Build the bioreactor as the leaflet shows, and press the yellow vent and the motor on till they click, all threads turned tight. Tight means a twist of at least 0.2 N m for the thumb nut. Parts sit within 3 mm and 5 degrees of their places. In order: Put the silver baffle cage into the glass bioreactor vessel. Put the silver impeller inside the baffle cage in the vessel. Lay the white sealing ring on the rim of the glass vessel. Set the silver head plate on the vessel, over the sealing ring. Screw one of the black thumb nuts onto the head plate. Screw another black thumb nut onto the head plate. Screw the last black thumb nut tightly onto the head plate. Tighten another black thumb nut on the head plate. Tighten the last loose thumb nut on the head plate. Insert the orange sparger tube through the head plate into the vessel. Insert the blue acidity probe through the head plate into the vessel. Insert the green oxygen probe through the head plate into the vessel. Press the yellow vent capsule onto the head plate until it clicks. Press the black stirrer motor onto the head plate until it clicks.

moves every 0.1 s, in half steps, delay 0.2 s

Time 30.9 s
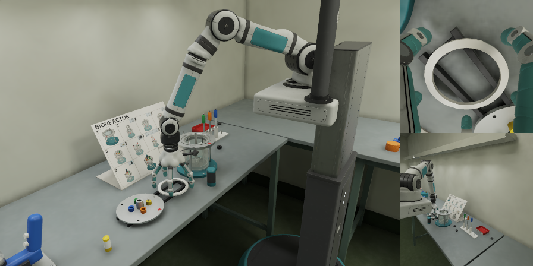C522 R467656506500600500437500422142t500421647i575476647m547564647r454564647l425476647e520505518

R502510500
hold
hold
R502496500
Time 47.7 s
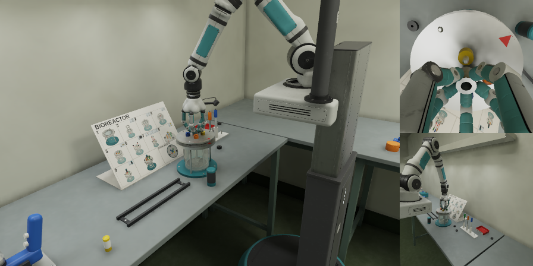C522 R491616552500600501424501435021t500481646i518494646m511515646r489515646l482494647e547468543

R502500500
R502496500
hold
hold
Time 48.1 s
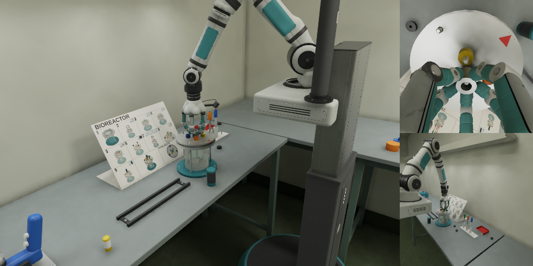C522 R491618552500600501424501435021t500481646i518494646m511515646r489515646l482494647e546469544

R504502500t500508496i490504495m494490494r507490494l512503494
R504500500t500499500i499500500m500499500r500499500l501500500
R504496500500498500500i501500500m500501500r500501500l499500500
R504494500m500501500r500501500
R504480502t500500499i500500499m500500499r500500499l500500499
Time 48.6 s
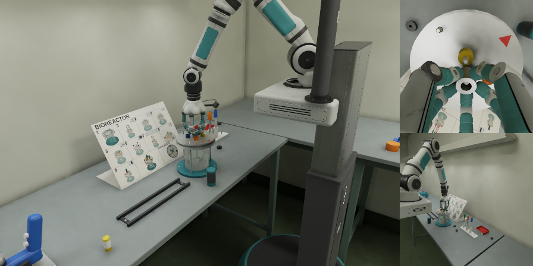C522 R491618552500600501424501435024t500479647i519494646m512516647r489516647l481494647e546469544

R507464507500498500500t500499499i501500499m501500499r500500499l500500499
R517460528500490500500t500495499i504499499m503503499r497504499l496498499
R527470555500482500500t500492500i509497500m505507500r494507500l492497500
R536494580500472500500t500493501i508497501m505507501r495507500l492497500
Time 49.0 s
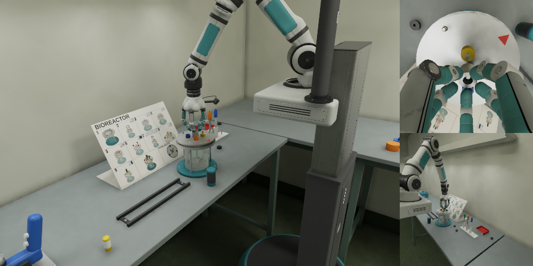C522 R491613553500600501426501433025t500479646i520494645m512517646r488516646l480494646e549467543

R542516597500466500500
R544532601500464500500i502499501
R545544595500466500500t500499500
R538564580500472500500
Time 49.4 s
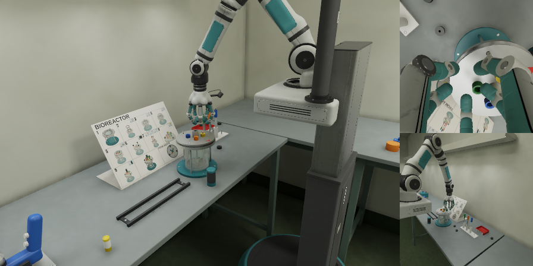C522 R499613571500600500442500419042t500471647i528491646m517524647r483523646l472491646e553465551

R530584561502478500500
R521594546502482500500
R516592536502486500500
R515582528500490500500
